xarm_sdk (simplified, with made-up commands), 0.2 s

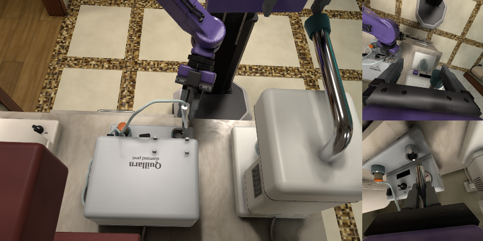R 513 -264 155, 73 -27 -63, 38 92 5, 21. L 420 -60 420, 0 0 -100, 0 100 0, 94. Camera 856 -333 784, -46 8 -89, 6 100 5
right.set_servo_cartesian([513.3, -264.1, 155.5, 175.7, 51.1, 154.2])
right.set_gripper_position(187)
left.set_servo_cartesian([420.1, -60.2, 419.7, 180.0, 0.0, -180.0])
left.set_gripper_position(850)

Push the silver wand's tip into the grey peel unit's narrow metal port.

right.set_servo_cartesian([514.7, -279.2, 142.3, 179.6, 54.7, 160.0])
right.set_gripper_position(91)
left.set_servo_cartesian([419.9, -60.4, 419.8, 180.0, 0.0, -180.0])
